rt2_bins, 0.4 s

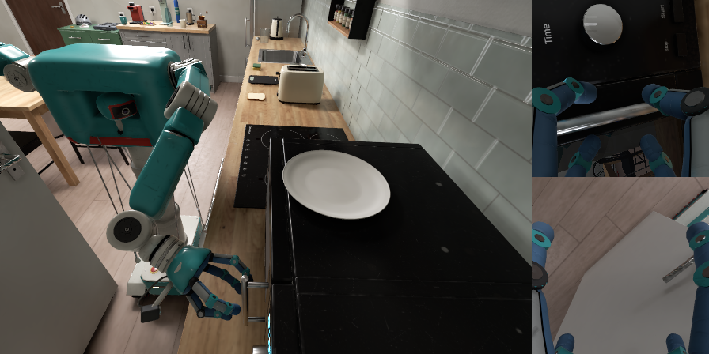R 327 -600 1258, 0 0 -100, 0 100 0, 126, tips 0 -73 123, 72 0 123, 0 72 123, -72 0 123. L 680 480 1075, 35 86 -37, 55 -50 -66, 53, tips 0 32 123, 34 0 123, 0 -34 123, -34 0 123. Camera 871 514 1510, -77 2 -64, -1 100 4

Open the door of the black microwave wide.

0 128 128 128 128 128 128 0 128 128 128 128 128 128 128 128 128 128 128 128 133 139 123 128 128 128 181 128 122 128 124 128 128 128 132 128 132 128 128
